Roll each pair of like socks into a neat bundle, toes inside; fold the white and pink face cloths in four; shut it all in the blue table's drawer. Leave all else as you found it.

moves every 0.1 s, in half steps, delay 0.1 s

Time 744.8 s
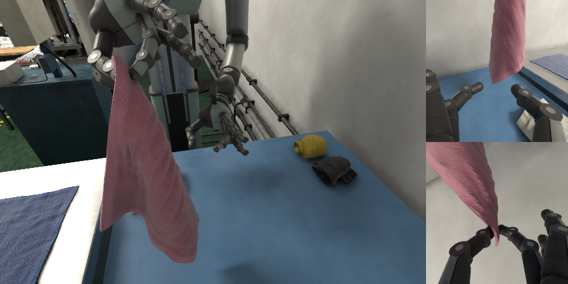C538 R473521314525538411595473515000t500491646i523578645m500507648r477578645e424556405 L492585355477517404404509525046t500533645i523401633m500470647r477402633e523561498

R497498505491486533500e499500496
R497496503491486535500e502502501
R497496503491486535500
R497496505492486531500e501500498
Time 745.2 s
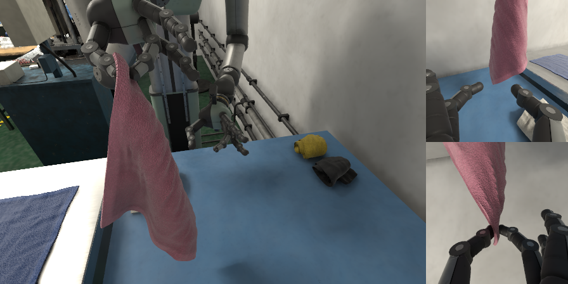C538 R473521315524538411597499526000t500491646i523578645m500507648r477578645e425556405 L492585355477517404404509525046t500533645i523401633m500470647r477402633e523561498

R497498505495492519500
hold
hold
hold
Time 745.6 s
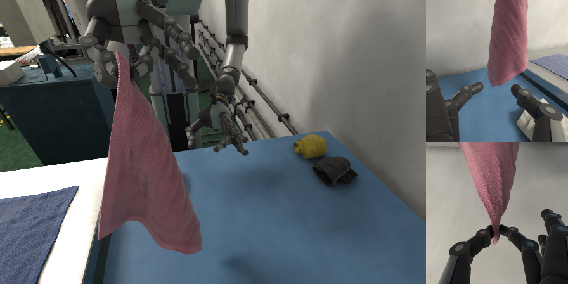C538 R473521315524538410595508529000t500491646i523578645m500507648r477578645e425556405 L492585355477517404404509525046t500533645i523401633m500470647r477402633e523561498

hold
hold
hold
hold
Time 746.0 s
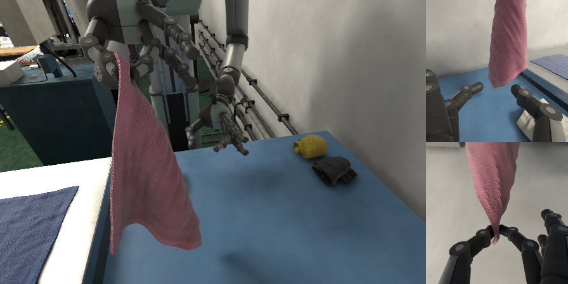C538 R473521315524538410595508529000t500491646i523578645m500507648r477578645e425556405 L492585355477517404404509525046t500533645i523401633m500470647r477402633e523561498

hold
hold
hold
hold
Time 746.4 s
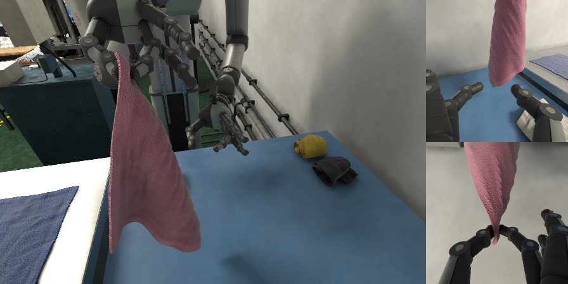C538 R473521315524538410595508529000t500491646i523578645m500507648r477578645e425556405 L492585355477517404404509525046t500533645i523401633m500470647r477402633e523561498

hold
hold
hold
hold
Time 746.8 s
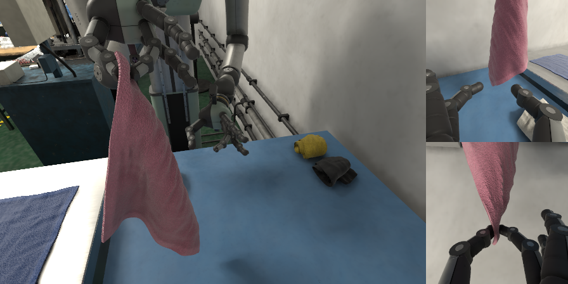C538 R473521315524538411595508529000t500491646i523578645m500507648r477578645e425556405 L492585355477517404404509525046t500533645i523401633m500470647r477402633e523561498

hold
hold
hold
hold
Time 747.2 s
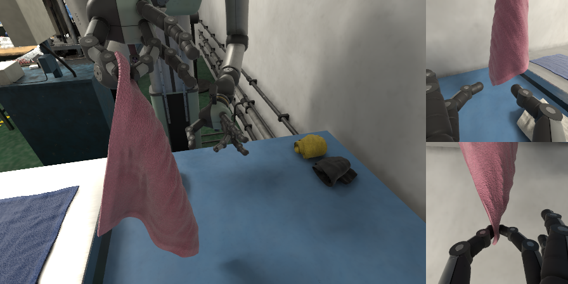C538 R473521315524538411595508529000t500491646i523578645m500507648r477578645e425556405 L492585355477517404404509525046t500533645i523401633m500470647r477402633e523561498

hold
hold
hold
hold
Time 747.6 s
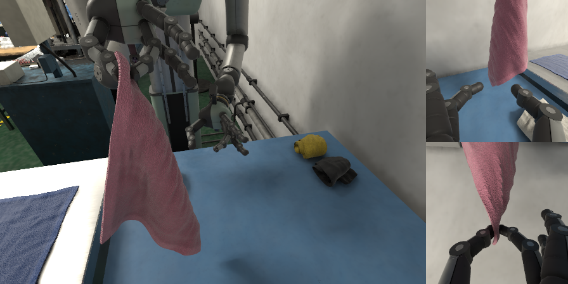C538 R473521315524538411595508529000t500491646i523578645m500507648r477578645e425556405 L492585355477517404404509525046t500533645i523401633m500470647r477402633e523561498

hold
hold
hold
hold
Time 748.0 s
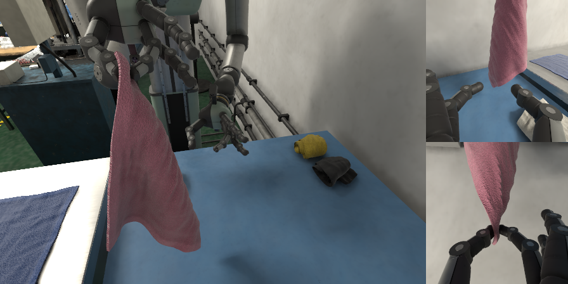C538 R473521315524538411595508529000t500491646i523578645m500507648r477578645e425556405 L492585355477517404404509525046t500533645i523401633m500470647r477402633e523561498

hold
hold
hold
R491500494495494495500 L506496508499502498500
R487502486492490490500 L515494512499502496500
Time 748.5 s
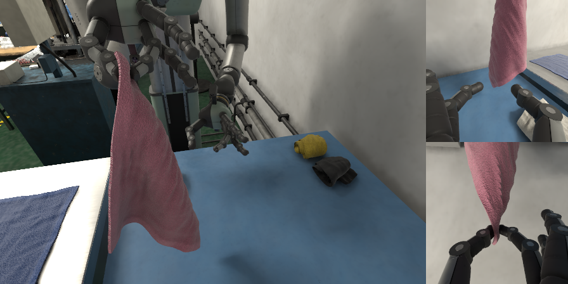C538 R472521314526536410595507530000t500491646i523578645m500507648r477578645e421557405 L493585355476517404404509526046t500533645i523401633m500470647r477402633e524561499

R485506488493488488500e410536540 L519494515500502494500
R486504492491488487500e439534564 L517492515499502496500
R488506492491486487500e469532577 L519492515499504496500
R489508493491486487500e487524569 L521494516499504496500
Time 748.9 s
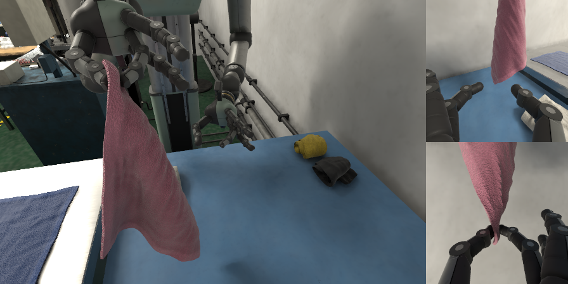C538 R470523311536529411592500538000t500491645i523578645m500507648r477578645e408564416 L497584358475518405405513527046t500533645i523401633m500470647r477402633e529559501

R489512489492486485500e487516555 L524494517500502494500
R487512486490484483500e477510533 L526492519498502493500
R495520488493482488500e474504512 L528492520498504491500
R507528489500480494500e483500493 L528490520498504491500
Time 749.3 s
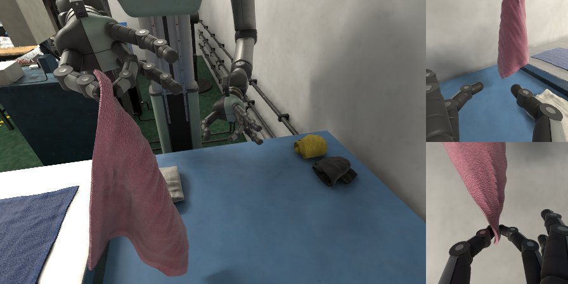C538 R468526308548520415587493548000t500491645i523578645m500508648r477578645e404566423 L503582362474519405406518529046t500533645i523401633m500470647r477402633e534556504

R519534491504482499500 L530490520498504491500
R527538493509482505500 L532492519500502494500
R531540494511482507500 L532492519500502494500
R533540494510484509500 L532494519498502491500
